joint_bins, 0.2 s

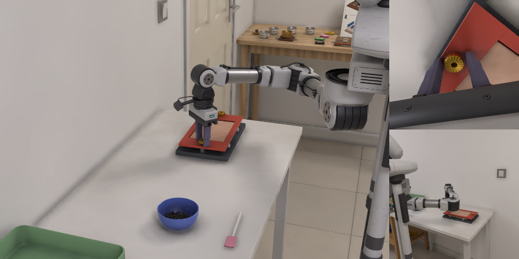R joints 66 86 -82 113 89 -99 -1, 688 -78 62, 0 0 -100, 74 -67 0, 38. Torso joints 574. Base. Camera 182 1476 825, 30 -86 -41, -95 -33 0

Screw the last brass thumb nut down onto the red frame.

128 131 128 128 130 129 45 89 125 128 128 128
